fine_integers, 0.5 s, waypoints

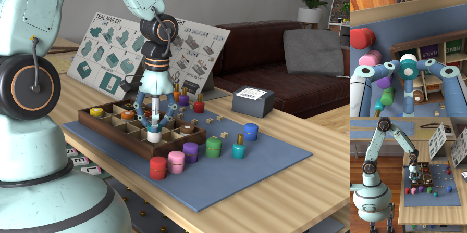R 16 -370 100, 0 -1 -100, 79 -61 0, 33, tips 0 -25 146, 21 12 146, -22 13 145. Base. Camera -789 271 518, 70 -62 -36, -64 -76 6
1559,-37018,9998,28130,13874,-37,3345,0,-2510,14628,2101,1169,14607,-2161,1263,14547,0,0,0

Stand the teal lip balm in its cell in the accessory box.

1521,-37080,7225,28181,13905,-97,1797,0,-1564,14297,1001,569,14107,-1261,663,14147,4,-16,-1
